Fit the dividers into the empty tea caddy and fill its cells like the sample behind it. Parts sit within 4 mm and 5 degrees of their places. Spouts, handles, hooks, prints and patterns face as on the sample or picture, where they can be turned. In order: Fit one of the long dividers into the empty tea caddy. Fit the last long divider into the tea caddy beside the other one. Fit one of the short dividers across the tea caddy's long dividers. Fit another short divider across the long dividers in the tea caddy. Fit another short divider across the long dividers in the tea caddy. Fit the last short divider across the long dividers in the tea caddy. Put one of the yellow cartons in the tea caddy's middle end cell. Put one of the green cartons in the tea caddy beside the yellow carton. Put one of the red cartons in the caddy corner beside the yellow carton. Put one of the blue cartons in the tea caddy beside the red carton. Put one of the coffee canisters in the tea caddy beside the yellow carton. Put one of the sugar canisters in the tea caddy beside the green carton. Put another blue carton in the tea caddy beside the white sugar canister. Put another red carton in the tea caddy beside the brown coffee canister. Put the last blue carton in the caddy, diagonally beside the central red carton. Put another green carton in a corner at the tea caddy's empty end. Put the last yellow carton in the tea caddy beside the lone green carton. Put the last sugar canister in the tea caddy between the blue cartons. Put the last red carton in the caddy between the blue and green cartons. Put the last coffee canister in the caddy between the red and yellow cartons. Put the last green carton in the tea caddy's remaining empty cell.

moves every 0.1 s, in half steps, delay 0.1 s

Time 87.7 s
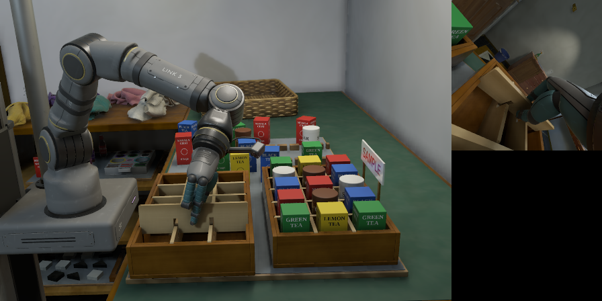C518 R482585421475594478476472407001t511526605i514542605m506536558e429527488

R500506500m500500506
R501504498t501505499i500503501m500501506
R500502500
Ri500503501
R500500500t501505499
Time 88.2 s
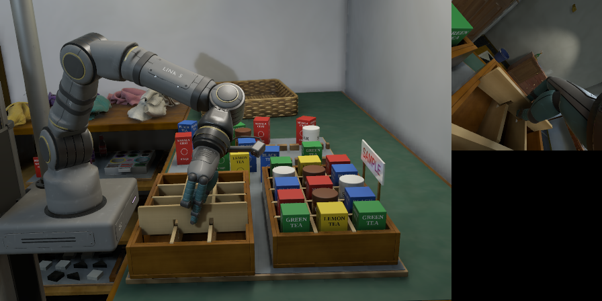C518 R482584422474594478476472407000t511528605i514544606m506537562e429527488

Rt501500499i499504500
Rt502494499i499510500
Rt502492499
Rt502492500i499507499
Rt500497501m499500502
Rt499501501m499500501
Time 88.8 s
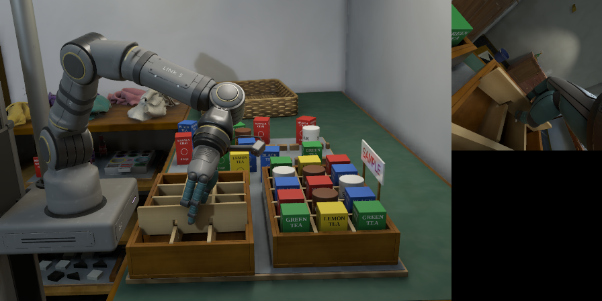C518 R482584422474594478476472407010t513522604i513553606m506537563e429527489

Rt500504501
hold
R500500500501496503500t500502500
R499502502502488505500
R500502504505480508500m500499500
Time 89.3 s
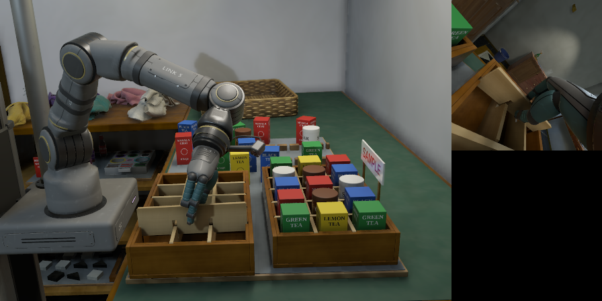C518 R482584422474594478477472407009t513524605i513554606m505537564e429527489

R499504508506474511500m500499499
R499506508505474510500
R498508506
R500510500501492503500m500500499
R500508496
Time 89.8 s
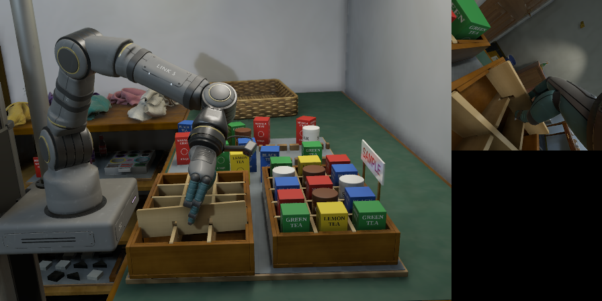C518 R482585423472593477494474404008t513524605i513554606m505536563e426524491

R501510492
R500514494
R500518494m501500502
R499522497
R501522498
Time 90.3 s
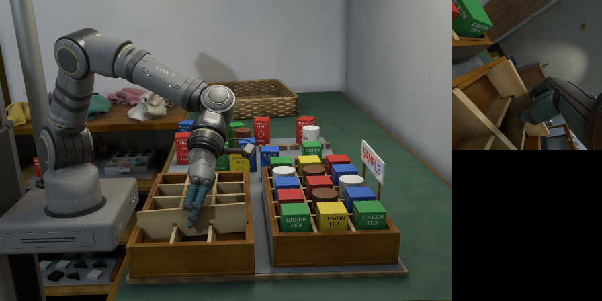C518 R482586422472593477495474403008t513524605i513554606m505536560e426524490

Rm500500503
hold
hold
Rm499500504
hold
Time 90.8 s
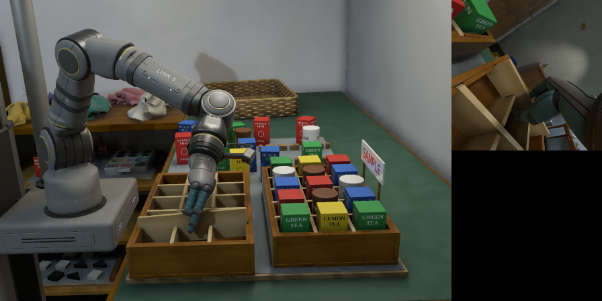C518 R482588422472593477495474403008t513524605i513554606m506536561e426525490

R501510498
R501514498
R503518499m500501504
R503524497
R503520497
hold
